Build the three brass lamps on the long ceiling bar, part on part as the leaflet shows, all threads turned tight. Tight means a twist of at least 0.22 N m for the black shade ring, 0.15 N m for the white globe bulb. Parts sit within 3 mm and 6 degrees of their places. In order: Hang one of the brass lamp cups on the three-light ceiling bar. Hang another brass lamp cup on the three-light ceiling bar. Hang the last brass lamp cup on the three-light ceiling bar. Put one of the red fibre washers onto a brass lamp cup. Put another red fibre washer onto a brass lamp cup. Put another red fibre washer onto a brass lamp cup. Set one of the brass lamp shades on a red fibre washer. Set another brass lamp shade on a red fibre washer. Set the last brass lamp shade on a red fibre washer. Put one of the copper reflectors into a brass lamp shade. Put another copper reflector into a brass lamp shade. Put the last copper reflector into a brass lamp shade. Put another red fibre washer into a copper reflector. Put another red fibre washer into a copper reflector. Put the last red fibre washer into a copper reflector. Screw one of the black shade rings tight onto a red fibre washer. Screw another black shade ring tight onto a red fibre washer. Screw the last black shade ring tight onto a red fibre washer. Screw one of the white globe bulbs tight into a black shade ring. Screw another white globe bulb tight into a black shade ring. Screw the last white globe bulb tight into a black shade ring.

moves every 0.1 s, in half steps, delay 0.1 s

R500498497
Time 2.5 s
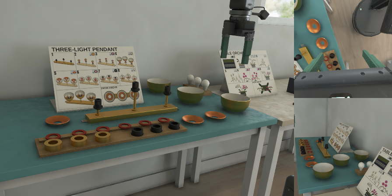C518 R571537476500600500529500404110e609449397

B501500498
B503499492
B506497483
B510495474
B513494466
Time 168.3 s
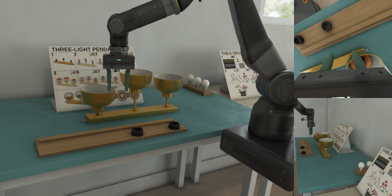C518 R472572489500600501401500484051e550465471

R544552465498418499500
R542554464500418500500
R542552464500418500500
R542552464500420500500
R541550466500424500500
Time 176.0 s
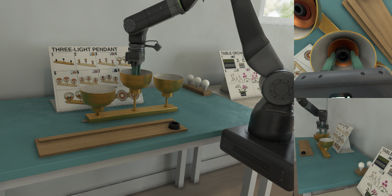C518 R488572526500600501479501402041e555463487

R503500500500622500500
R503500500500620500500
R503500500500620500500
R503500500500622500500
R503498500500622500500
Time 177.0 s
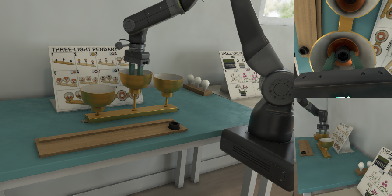C518 R487572526500600499444501583041e555463487

R503498500500612500500
R503498500500572500500
R503498500500528500500
hold
hold
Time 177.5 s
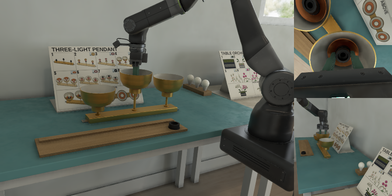C518 R487572526500600499505501600041e555463487

R503498500500500500510
R503498500500500500507
hold
hold
R501498498500492500500
R501498498500450500500
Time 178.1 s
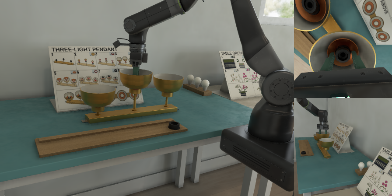C518 R487572526500600499506501600048e555463487

R503500500500404500500
R503500500500384500500
R503498500500380500500
R501498498499378502500
R503498500499378502500
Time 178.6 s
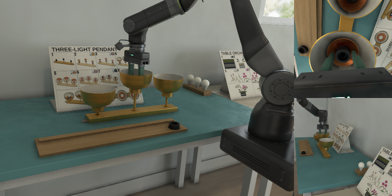C518 R487573526501600500425501566048e555464487

R503498500500378500500
R503498500500378500500
R503498500500378500500
R503498500500380500500
R504498498500380500500
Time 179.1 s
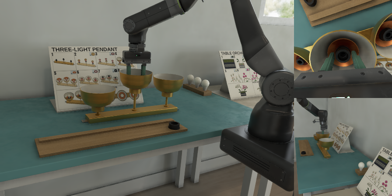C518 R488573526501600500408501461048e555464487

R503498500500378500500
R503498500500378500500
R503498500500378500500
R503498500500378500500
R502498501499378502500
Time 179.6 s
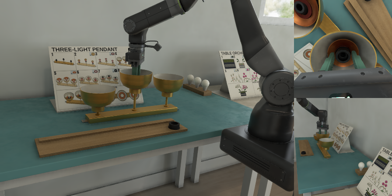C518 R488572526501600500483500401048e555463487

R500498500499378502500
R501498498502380501500
R503498500502380501500
R503498500500378500500
R502498501500378500500
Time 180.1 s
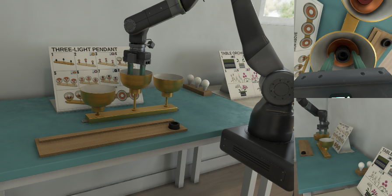C518 R488572526500600500587501451048e555463487

R500500500500386500495
R503498500500428500500
R503498500
R503498500502496501495
hold
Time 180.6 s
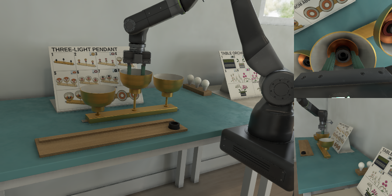C518 R487572526500600500599500514043e555463487

R503498500499500502495
hold
hold
R503498500500508500500
R503498500500550500500
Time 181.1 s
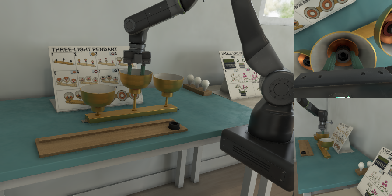C518 R487572526499600500599501515040e555463487

R503500500500596500500
R503500500500616500500
R503500500500620500500
R503498500500622500500
R501498498500622500500
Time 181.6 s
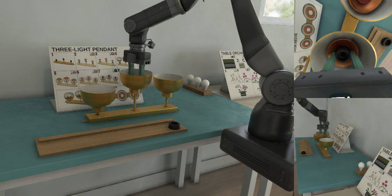C518 R488572526500600500572500431040e555463487

R501498498500622500500
R501498498500622500500
R501498498500622500500
R501498498500622500500
R503498500500622500500
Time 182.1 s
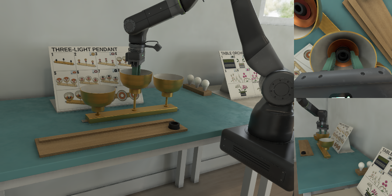C518 R488573526500600500480501402040e555463487

R502498501500620500500
R502498501500620500500
R502498501500622500500
R502498501500622500500
R502498501500622500500
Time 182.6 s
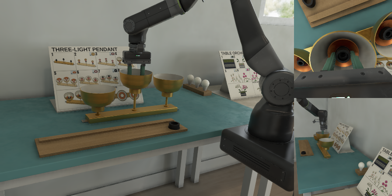C518 R487573526501600500401500485040e555464487

R502498501500622500500
R502498501500622500500
R502498501500622500500
R503498500500622500500
R503498500500622500500
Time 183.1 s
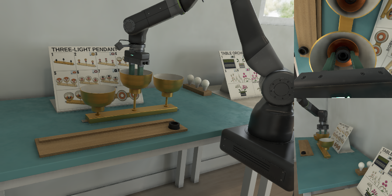C518 R487573526500600500443500582040e555464487

R503498500500614500500
R503498500500572500500
R503498500500528500500
hold
hold
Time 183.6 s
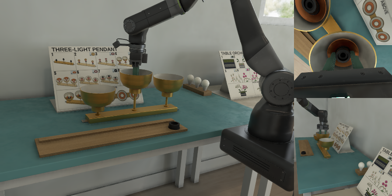C518 R487573526500600500506500600040e555463487

R503498500500498500510
R503498500500498500508
hold
hold
hold
hold
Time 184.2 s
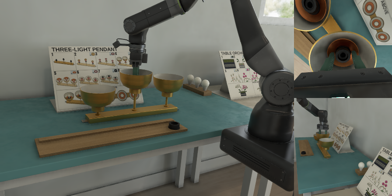C518 R487573526500600500505500600048e555463487

R503498500500492500500
R503498500500452500500
R503498500500406500500
R503498500500384500500
R501498498500378500500
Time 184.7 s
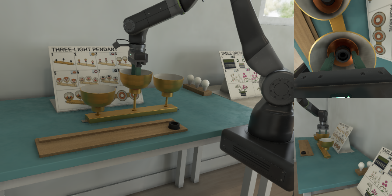C518 R487573526500600500460500592048e555464487

R501498498500378500500
R504498498500378500500
R504498498500378500500
R503498500500378500500
R503500500500380500500
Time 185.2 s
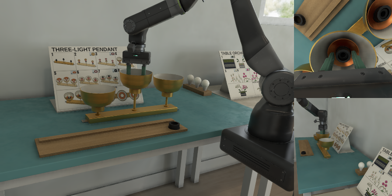C518 R488573526500600500401500516048e555463487

R503500500500380500500
R503498500500378500500
R503498500500378500500
R503498500500378500500
R502498501500378500500
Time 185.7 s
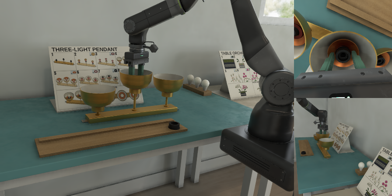C518 R488573526500600500452500412048e555463487

R502498501500378500500
R503498500500380500500
R503498500500380500500
R502498501500378500500
R500498500500378500500
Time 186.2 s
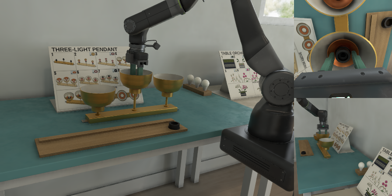C518 R488573526500600500557500418048e555463487

R501498498502378501500
R503498500502378501500
R503498500500386500495
R501498498500428500500
hold
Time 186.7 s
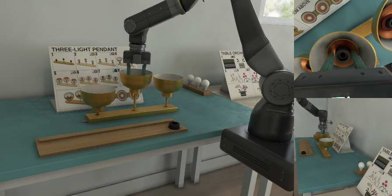C518 R487573526500600500600500510048e555463487

R503498500500496500500
R502498501500500500495
hold
R503498500500500500495
hold
R503498500500508500500
R503500500500550500500
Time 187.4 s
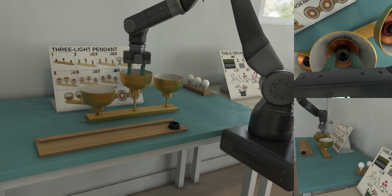C518 R487573526500600500599500515040e555463487

R503500500500596500500
R503500500500616500500
R503500500500620500500
R503500500500622500500
R503500500500622500500
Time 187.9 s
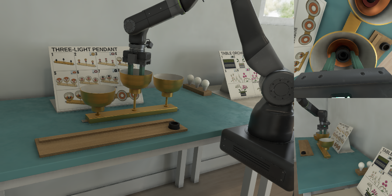C518 R487573526500600500586500449040e555463487

R503498500500622500500
R503498500500622500500
R503498500500622500500
R503498500500622500500
R503498500500622500500
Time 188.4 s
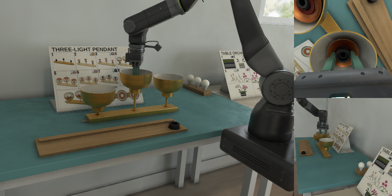C518 R488573526500600500492500400040e555463487

R503498500500622500500
R503498500500622500500
R503498500500620500500
R503498500500620500500
R503498500500622500500
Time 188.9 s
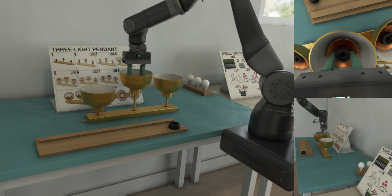C518 R487573526500600500407500464040e555464487

R503498500500622500500
R502498501500622500500
R502498501500622500500
R502498501500622500500
R503498500500622500500
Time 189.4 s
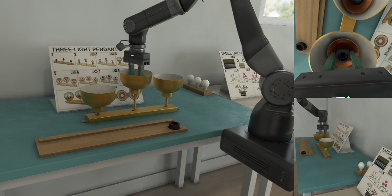C518 R487573526500600500434500575040e555464487

R503498500500614500500
R503498500500572500500
hold
R503498500500504500500
hold
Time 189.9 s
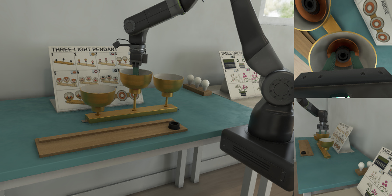C518 R487573526500600500505500600040e555463487

R503498500500500500510
R503498500500500500507
hold
hold
R503498500500492500500
R503498500500452500500
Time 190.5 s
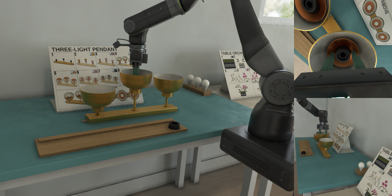C518 R487573526500600500505500600047e555463487

R501498498500406500500
R501498498500384500500
R503498500500380500500
R503498500500378500500
R503498500500378500500
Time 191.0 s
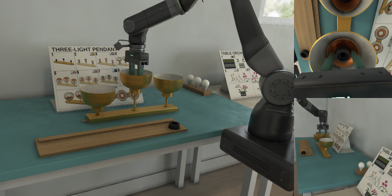C518 R487573526500600500433500574047e555464487

R503498500500380500500
R503500500500380500500
R503498500500380500500
R503498500500378500500
R503498500500378500500
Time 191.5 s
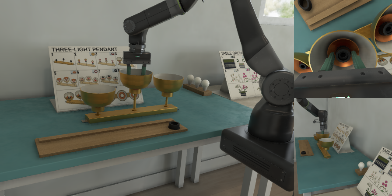C518 R488573526500600500404500473047e555464487

R503498500500380500500
R503498500500380500500
R503498500500380500500
R503498500500380500500
R503498500500386500495
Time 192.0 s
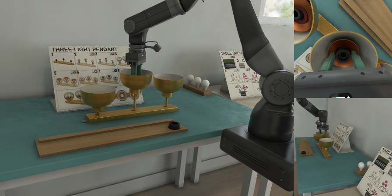C518 R488573526500600500482500402047e555463487

R503498500500428500500
R500498500500474500500
R500498500502496501500
R503500500502500501495
hold
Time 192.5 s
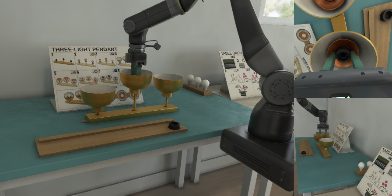C518 R487573526500600501535500406042e555463487

R503498500500500500495
hold
R503498500500508500500
R503498500500548500500
R503498500500592500500
R503498500500614500500
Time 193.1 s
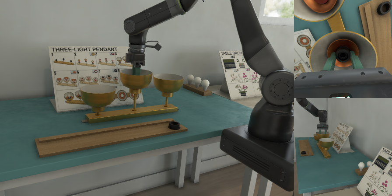C518 R488573526500600501513501401040e555463487

R503498500500616500500
R503498500500618500500
R503498500500618500500
R503498500500618500500
R503498500500618500500
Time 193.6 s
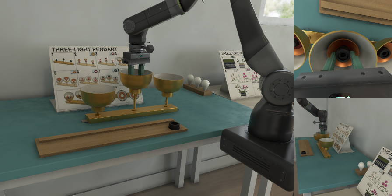C518 R487573526501600500419501442040e555464487

R503498500500618500500
R503498500500616500500
R503498500500616500500
R503498500500618500500
R503498500500618500500
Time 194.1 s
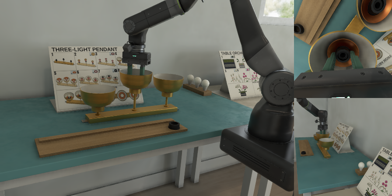C518 R487573526501600500406501534040e554464487

R503498500500614500500
R502498501500594500500
R502498501500570500500
R503498500500550500500
R503498500500536500500
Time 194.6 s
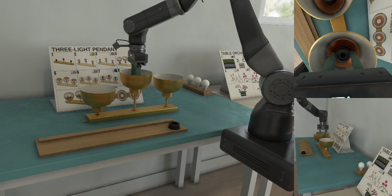C518 R487573526500600499472501596040e554464488

R503498500500524500500
R503498500500516500500
hold
hold
R502498501500504500510
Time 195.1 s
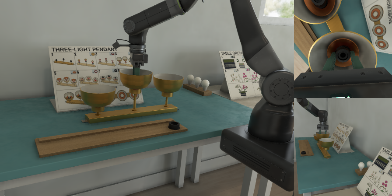C518 R488573526500600499486501599040e555464488

R502498501500504500508
hold
hold
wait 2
R503496500
R503478500
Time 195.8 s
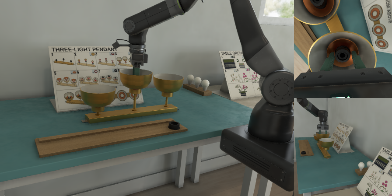C518 R487573526500600499487501599048e554464488

R504458498
R504438498500498503500
R506428495500494500503
R514434488500478500500
R524454478500458500500
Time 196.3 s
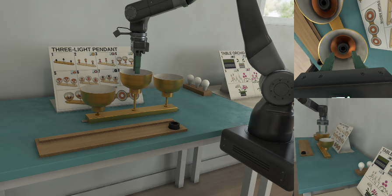C518 R488560526500600499484501599048e560460486

R536476469500436500500
R544490461500420500500
R548498456500412500500
R551498456500408500500
R551498456500408500500
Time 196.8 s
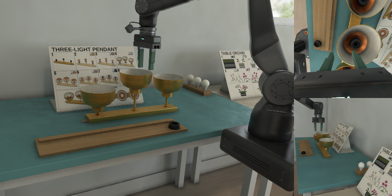C518 R497555518500600500432500573051e571454480

R551500456500408500500
R548508456500410500500
R547520458500412500500
R544544461500418500500
R542568464498424499500
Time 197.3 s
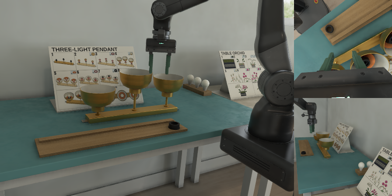C518 R511559505500600500400500491051e582450475

R538582466498430499500
R537586468500432500500
R537586468500432500500
R537584468500432500500
R536580469500436500500
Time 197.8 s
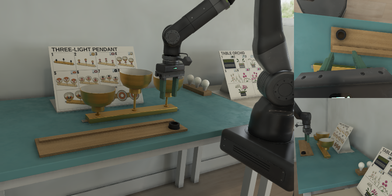C518 R521581496500600500426500432051e578451473

R533574472499442502500
R526556479499454502500
R518536486500468500500
R509518492500484500500
R504506498
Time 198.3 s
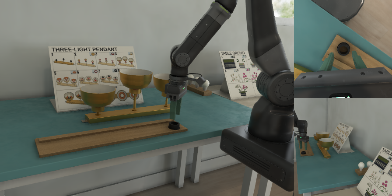C518 R528596491500600500461500408051e567455472

hold
hold
R500508500
R500520500
R500530500
